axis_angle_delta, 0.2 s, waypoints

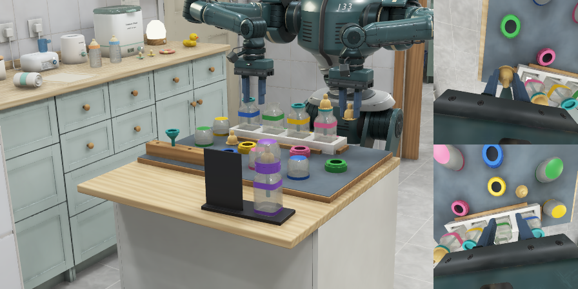R 438 -80 958, 5 1 -100, -1 -100 -1, 42. L 429 222 950, 1 0 -100, -1 -100 0, 28. Base. Camera 2009 924 1401, -77 -56 -30, -58 81 -4

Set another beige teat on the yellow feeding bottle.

right position: 2.0 -3.6 -2.8; rotation: -0.31 0.95 0.02 1.4
left position: -1.2 -4.3 3.3; rotation: 0.24 0.97 0.02 0.4; gripper: 2.4
base: 0.0 0.0 0.0
